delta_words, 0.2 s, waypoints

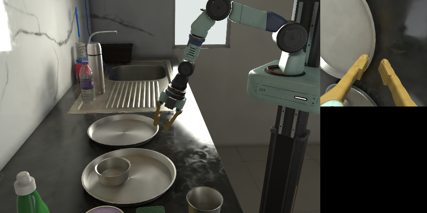R 2 434 914, -36 93 8, 91 37 -20, 22. Camera 1340, 0 37 93, 100 1 0

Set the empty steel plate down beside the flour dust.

R left 7 down 11 tipaway 0
